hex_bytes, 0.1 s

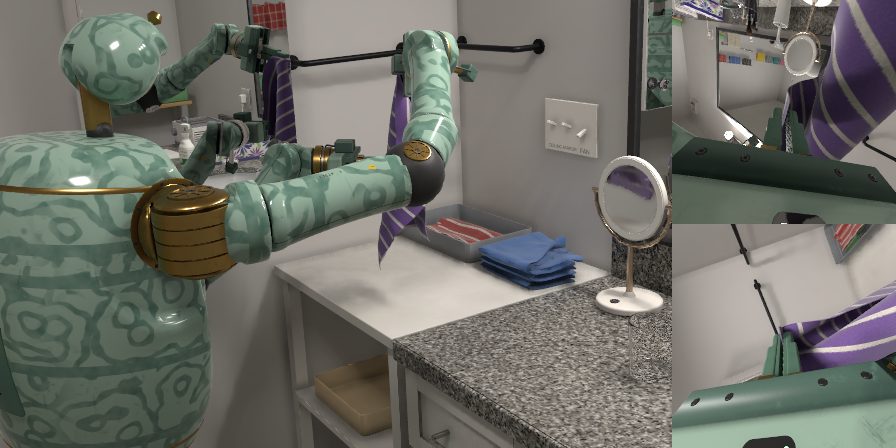R 124 178 1596, -10 23 97, -6 97 -23, 2. L 88 340 1542, 99 3 -16, 16 1 99, 8. Base. Camera 1508, -2 28 96, 100 7 0

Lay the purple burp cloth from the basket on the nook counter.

800800800800800800FA17FE80680F800800800FFE800800800
